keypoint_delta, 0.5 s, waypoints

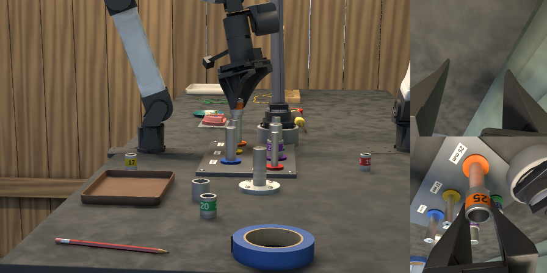R 72 241 1570, 18 97 -19, 72 0 70, 31. L 467 237 1216, -1 100 1, 100 1 2, 75. Camera 349, 0 20 98, 100 0 0

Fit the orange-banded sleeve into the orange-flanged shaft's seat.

R500515500507500507493500493 L500500500
